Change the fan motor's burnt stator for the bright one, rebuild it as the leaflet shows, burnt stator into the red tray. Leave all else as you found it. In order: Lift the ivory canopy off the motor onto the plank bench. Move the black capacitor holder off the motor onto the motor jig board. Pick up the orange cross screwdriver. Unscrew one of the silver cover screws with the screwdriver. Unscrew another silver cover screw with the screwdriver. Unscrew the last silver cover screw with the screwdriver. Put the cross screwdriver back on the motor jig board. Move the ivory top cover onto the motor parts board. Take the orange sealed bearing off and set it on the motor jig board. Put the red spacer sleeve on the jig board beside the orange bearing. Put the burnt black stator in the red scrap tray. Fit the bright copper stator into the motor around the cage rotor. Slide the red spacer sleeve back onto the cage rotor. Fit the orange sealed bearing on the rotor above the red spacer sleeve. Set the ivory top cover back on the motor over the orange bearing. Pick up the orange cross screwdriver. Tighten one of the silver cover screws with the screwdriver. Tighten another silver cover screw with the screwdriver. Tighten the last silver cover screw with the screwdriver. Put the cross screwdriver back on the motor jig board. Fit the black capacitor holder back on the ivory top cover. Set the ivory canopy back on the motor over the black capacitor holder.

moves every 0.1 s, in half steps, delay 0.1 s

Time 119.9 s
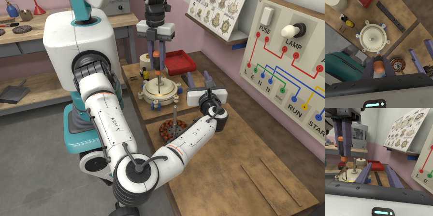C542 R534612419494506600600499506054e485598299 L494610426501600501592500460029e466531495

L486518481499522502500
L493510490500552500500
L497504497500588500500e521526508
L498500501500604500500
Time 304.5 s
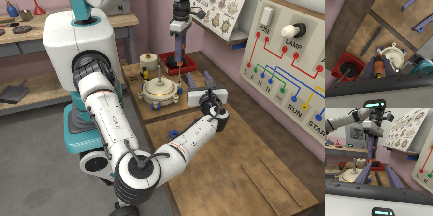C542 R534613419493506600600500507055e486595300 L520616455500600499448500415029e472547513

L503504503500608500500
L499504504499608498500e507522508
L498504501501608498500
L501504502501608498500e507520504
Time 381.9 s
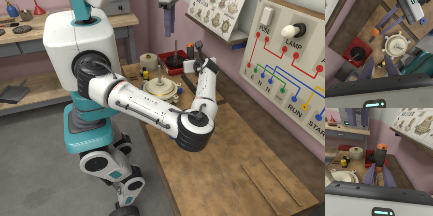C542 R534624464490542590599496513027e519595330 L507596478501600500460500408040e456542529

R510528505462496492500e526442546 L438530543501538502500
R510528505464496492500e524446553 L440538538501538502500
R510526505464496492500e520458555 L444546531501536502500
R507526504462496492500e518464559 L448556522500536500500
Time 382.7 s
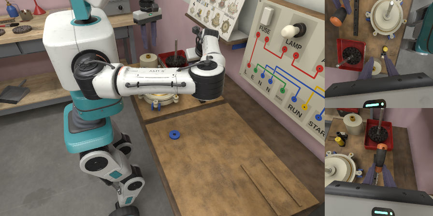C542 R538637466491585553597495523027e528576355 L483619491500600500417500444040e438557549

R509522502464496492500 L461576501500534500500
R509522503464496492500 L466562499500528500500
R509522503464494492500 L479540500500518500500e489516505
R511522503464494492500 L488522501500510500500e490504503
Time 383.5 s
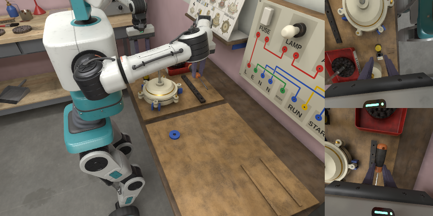C542 R545648468499600502595500531027e524570393 L475635491501600500405501468040e433566554

R534556515
R517546508
R507532502
R501520502
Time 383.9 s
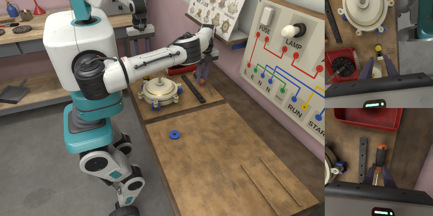C542 R551658471500600499595500532027e521579403 L475635491501600500405501467040e433566554

R500508500
hold
hold
hold
L501500502
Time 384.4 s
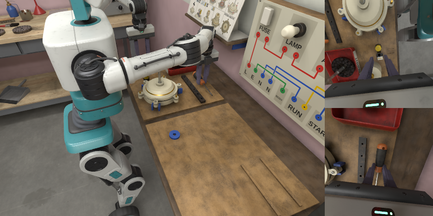C542 R551660471501600500595499532027e521580403 L475635491501600500405501467040e433566554

hold
L502502501
hold
hold
L501500502
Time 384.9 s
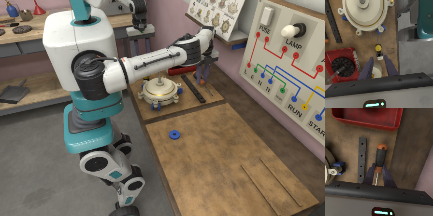C542 R551660471501600500595499532027e521580403 L475636491501600500405501467040e433566554

hold
R500504500
R500502500500502500523
hold
R502500499
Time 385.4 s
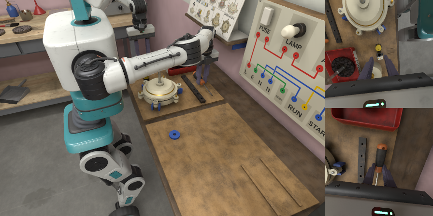C542 R551660471501600500595499531027e521580403 L475636491501600500405501467040e433566554

hold
R500500500
hold
R500498500
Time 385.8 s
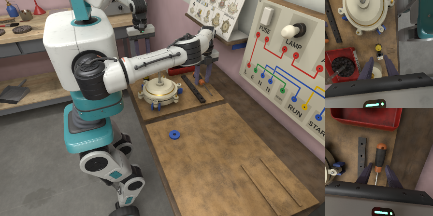C542 R551660471501600500595499531050e521580403 L475636491501600500405501467040e433566554

R500490500 L500508500
R498478501 L499520498499498502500
R496460499 L498538499
R491448497 L498550499500498500500
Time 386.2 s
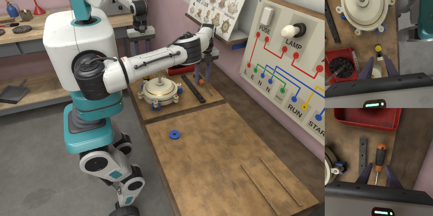C542 R551657471501600500595499531050e521578403 L475639491499600500406499467040e433567554

R471454488 L499554498
R455468480 L499548498
R461482480 L499536498
R476490488e504482484 L500522500
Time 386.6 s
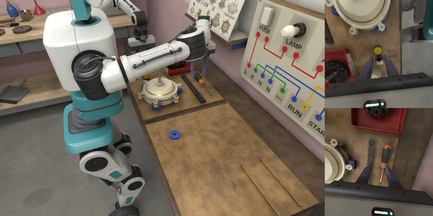C542 R545649469501600500595499531050e523572397 L474649491499600500406499466040e435573554

R488496495 L500510500
hold
L500500500
L500500500500500500460
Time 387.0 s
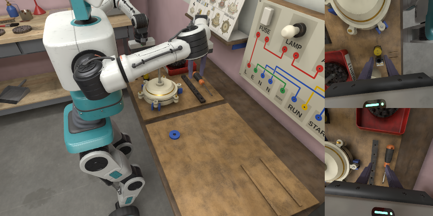C542 R542647467501600500595499531050e524569394 L474652491500600500406500466040e435574554

hold
hold
hold
hold
hold
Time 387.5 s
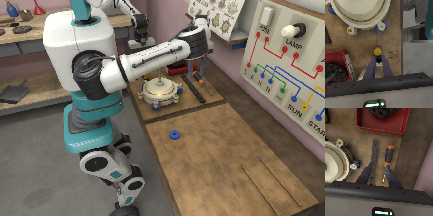C542 R542647467501600500595499531050e524569395 L474652491500600500406500466020e435574554

hold
hold
R501498489 L500488500
R501494477 L500474500
R503486453 L500450500
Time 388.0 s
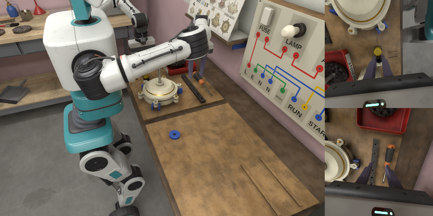C542 R542647466501600500595499531050e524569394 L474650491500600500406500466020e435574554

R506480434 L502428499e493464496
R507476417 L503412495e493456496
R508474406 L505406490e503454489
R507472404 L515410473e527450478
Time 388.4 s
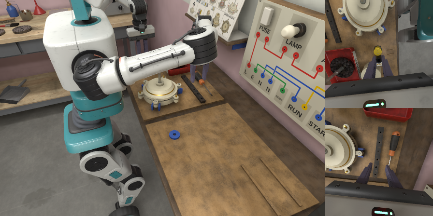C542 R543642450501600501595499531050e527565379 L475633490500600499406500466020e433567554

R507472402 L526420453e549448467
R507474402 L536434437e564450456
R507474404 L541446427e570454448
R507474404 L541452421e570456440
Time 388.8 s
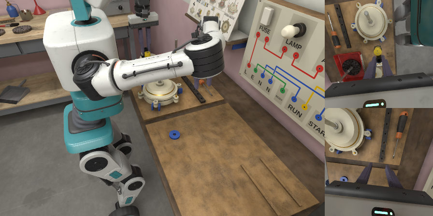C542 R544636429501600501595499531050e526561358 L481617479499600500406499466020e443556546

R507474404 L541454421e562460436
R506476413 L543458419e559464431
R505480426 L543464419e554470430
R506486448 L540478424e551480431
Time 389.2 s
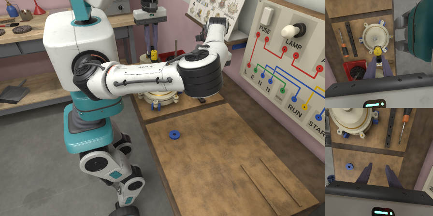C542 R545631409501600501595499531050e520561339 L490607461499600500406499466020e457547531

R503492468 L537490433498502499500e541488440
R500496485 L526498453
R499498496 L514500471
L507502488
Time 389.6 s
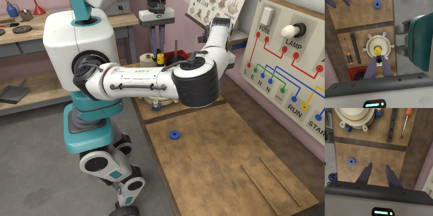C542 R545629403500600500595499531050e517561332 L496605448499600500406499467020e466543518

hold
L500500500
hold
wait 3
L499508498
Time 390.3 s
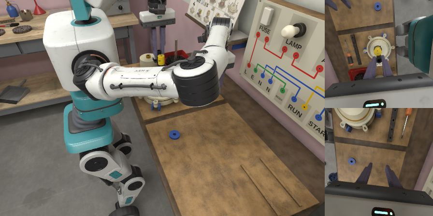C542 R545629403500600500595500531050e518561333 L496605447500600499406499467020e467543516

L498516499
L498520499
L500524500
L500532500
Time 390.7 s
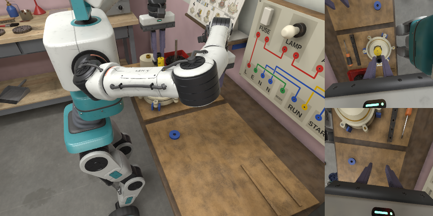C542 R545629403500600500595500531050e518561333 L496609447500600499406500467020e468544517

L500542500
L500558500e509520503
L500570500e513524500
L500562500e513524500
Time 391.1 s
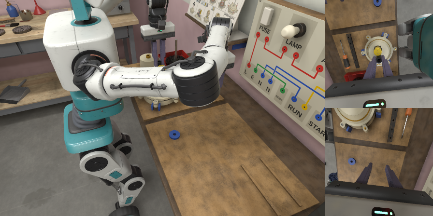C542 R545629403500600500595500531050e518561333 L496620447500600499406499467020e470548517

L500546500
L500532500
L500524500
hold
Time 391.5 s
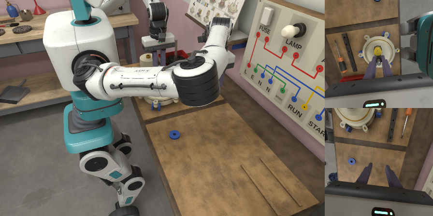C542 R545629403500600500595500531050e518561333 L496630447500600499406499467020e472553518

hold
hold
L500502500
L501500502500500500520
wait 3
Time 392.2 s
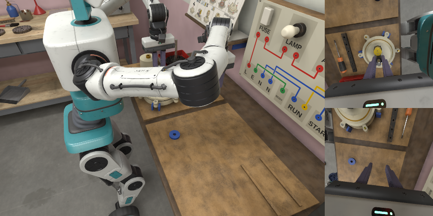C542 R545629403500600500595500531050e518561333 L496630447500600499406500467020e472553518

hold
hold
L500496500
L500488500
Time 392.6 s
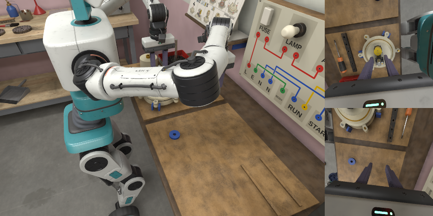C542 R545629403500600500595500531050e518561333 L496630447500600499406500467040e472553518

L500474500
L500450500
L499434504500500500510
L491446534e469476524
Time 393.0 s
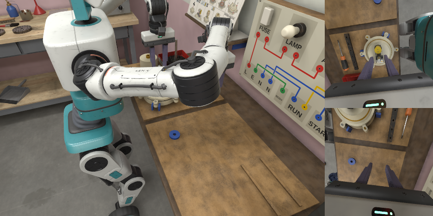C542 R545629403500600500595500531050e518561333 L496622447500600499406500467040e471551518

L484468565
L477488586
L476502595
L476512597e435524571
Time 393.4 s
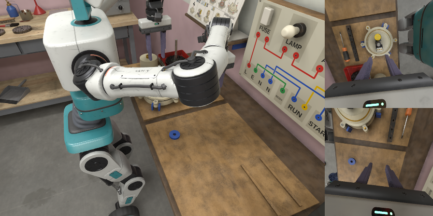C542 R545629403500600500595500531050e518561333 L493616462500600499406500467050e462549528

L477518599e430524566
L477522599
L474524597502502501500
L476524597
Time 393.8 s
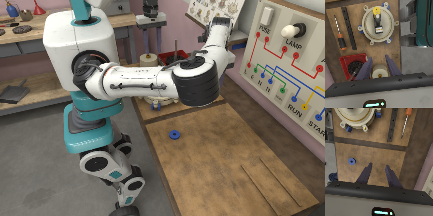C542 R545629403500600500595500531050e518561333 L488620483500600499406500467050e447556544

L476524595
L476522595e418532534
L478522594e421532528
L480520587e429532521
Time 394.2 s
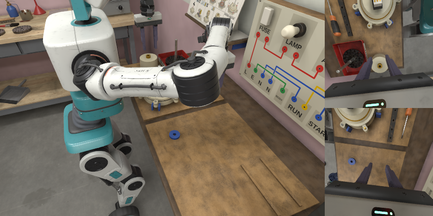C542 R545629403500600500595500531050e518561333 L483625505500600499405500468050e429564554

L481518577e441526513
L487514554
L493508531
L496504516502500499500
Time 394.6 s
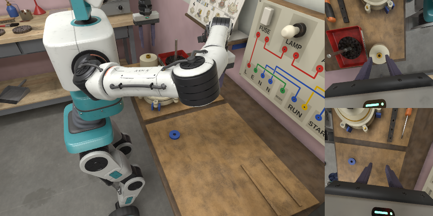C542 R545629403500600500595500531050e518561333 L480628518500600499405499468050e416570558

hold
hold
hold
hold
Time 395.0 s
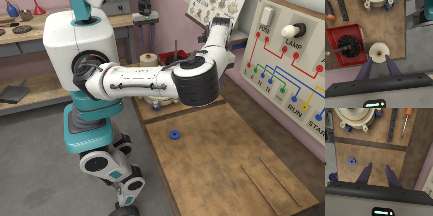C542 R545629403500600500595500531050e518561333 L479629520500600500405500468050e415571558

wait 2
L499508498
L499520498
L499538498
L498554499
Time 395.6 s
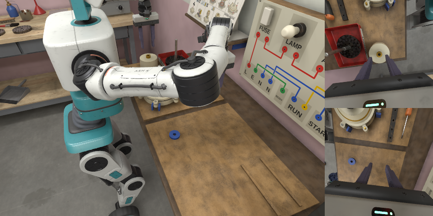C542 R545629403500600500595500531050e518561333 L479630520500600500405500468050e415571558

L498558501
L500552500
L500538500
L500522500
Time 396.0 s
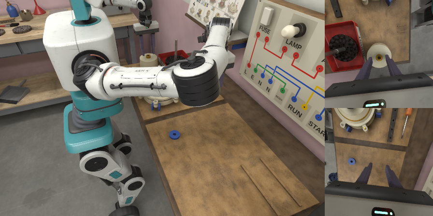C542 R545629403500600500595500531050e518561333 L479641520500600500405500468050e415575558

L500510500
hold
L500500500
L500500500500498500460
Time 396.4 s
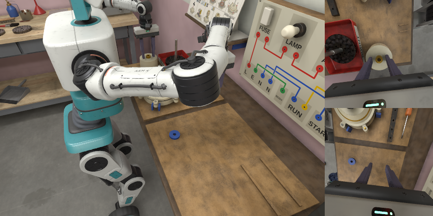C542 R545629403500600500595500531050e518561333 L479646520500600500405500468050e415576558

L500500500500498500460
L500500500500500500460
L500500500500500500460
L500500500500500500473
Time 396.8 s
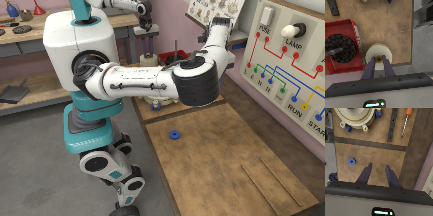C542 R545629403500600500595500531050e518561333 L479646520500600500406500467027e415576558

hold
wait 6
L499486498
L499468498
L501442496e499474498
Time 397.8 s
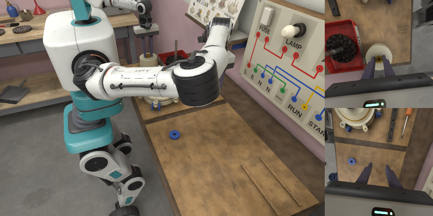C542 R545629403500600500595500531050e518561333 L479644520500600500406500467027e414576558

L501422489
L507414469
L515418444
L519428423
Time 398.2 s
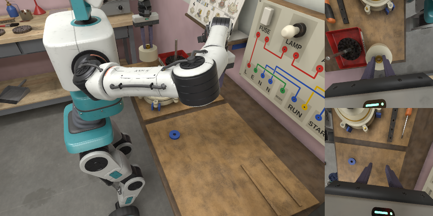C542 R545629403500600500595500531050e518561333 L480627515500600500406500467027e417570557

L522440412
L523446408e573444466
L523446408
L523446408
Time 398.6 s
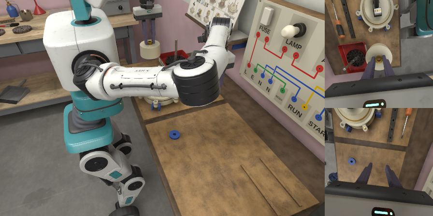C542 R545629403500600500595500531050e518561333 L485614496500600501406500467027e433559551

L523448408
L524454403
L525462401e561452432
L528472398e560456426
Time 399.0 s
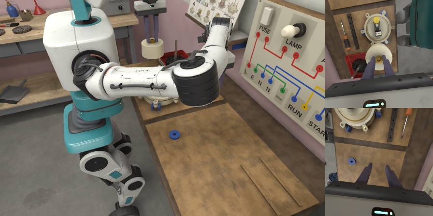C542 R545629403500600500595500531050e518561333 L489604477499600500406500467027e448548539

L528484396e558468422
L528494396e556478421
L524506405e549486425
L515538439e535504456
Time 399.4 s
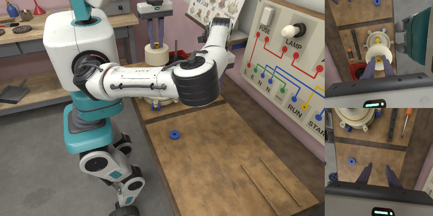C542 R545629403500600500595500531050e518561333 L495600452499600501406500467027e461540521

L508566477
L501560498
L501540502
L500518500
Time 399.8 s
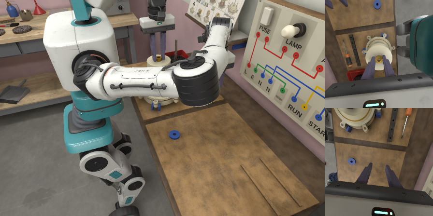C542 R546629403500600500595500531050e518561333 L496611446500600500406500467027e467543515

hold
L501500502
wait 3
L500508500
L500520500499502498500
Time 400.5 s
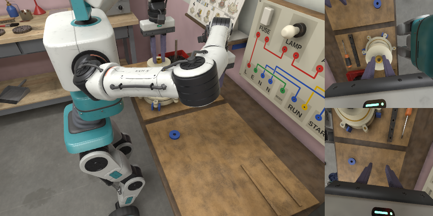C542 R545629403500600500595500531050e518561333 L496613446500600500406500467027e468544516

L500526500
L500528500500500500500
L500528500
L500528500e504506499
